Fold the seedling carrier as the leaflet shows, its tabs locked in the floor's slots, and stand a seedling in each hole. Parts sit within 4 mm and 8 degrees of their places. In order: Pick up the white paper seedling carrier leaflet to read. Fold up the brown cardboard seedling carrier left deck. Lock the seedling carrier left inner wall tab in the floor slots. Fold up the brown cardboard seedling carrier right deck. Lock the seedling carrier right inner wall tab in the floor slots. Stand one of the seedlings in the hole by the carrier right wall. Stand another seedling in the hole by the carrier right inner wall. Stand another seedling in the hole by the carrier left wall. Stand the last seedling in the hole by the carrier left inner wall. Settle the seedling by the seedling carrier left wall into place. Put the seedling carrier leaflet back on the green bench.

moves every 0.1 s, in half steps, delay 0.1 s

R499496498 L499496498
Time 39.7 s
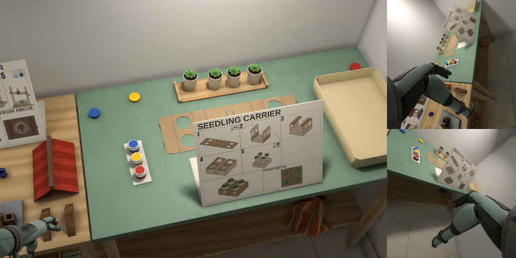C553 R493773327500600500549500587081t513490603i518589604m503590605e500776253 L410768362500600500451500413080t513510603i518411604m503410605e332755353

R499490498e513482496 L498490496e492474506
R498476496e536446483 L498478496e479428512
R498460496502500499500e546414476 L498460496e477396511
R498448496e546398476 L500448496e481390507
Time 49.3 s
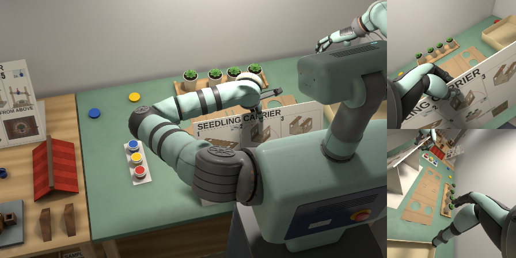C553 R617762523500600500402500520081t513490603i518589604m503590605e674733458 L554775468541588475522464409002t513469605i518454606m504453605e472734429

L497496495t500494498i500504498m500501499
Lt501484493i499510495m500503497
Lt503475488i498515492m500506496
Lt503474487i498517491m500507496
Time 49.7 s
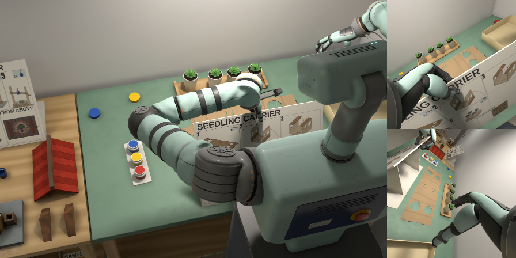C553 R617762523500600500402500520081t513490603i518589604m503590605e674733458 L554775468541588475522464409000t513466604i518456605m503455604e471734429

Lt503476488
Lm501507496
R499496497 L497492497e501506498
L497488497e500502500
L499480497
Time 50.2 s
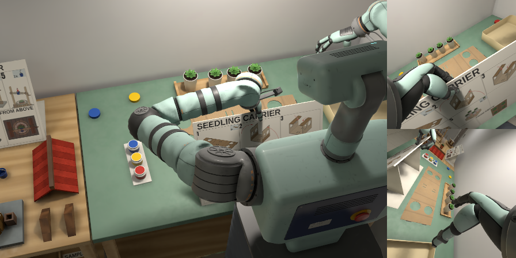C553 R617762523500600500402500520081t513490603i518589604m503590605e674733458 L554775468541588475522464409000t513466604i518456605m503456604e471734429

L499474497
L499468497
L499466497
L499462497
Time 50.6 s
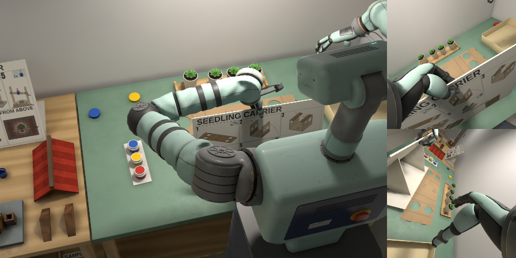C553 R617762523500600500402500520081t513490603i518589604m503590605e674733458 L554770468541588476522464409000t513466604i518456605m504455604e471731430

L499458497
L499452497
L499444497
L499440497
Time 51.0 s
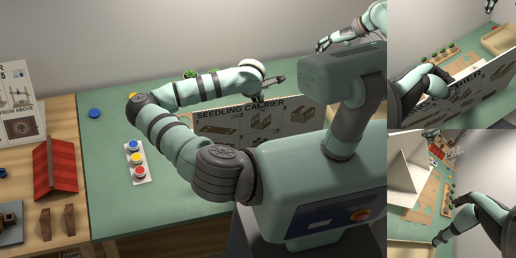C553 R617762523500600500402500520081t513490603i518589604m503590605e674733458 L554761468541588476522465409000t513466604i518457605m504455604e470725432

L499440497
L499448497
L499464497
L499478497e501494503
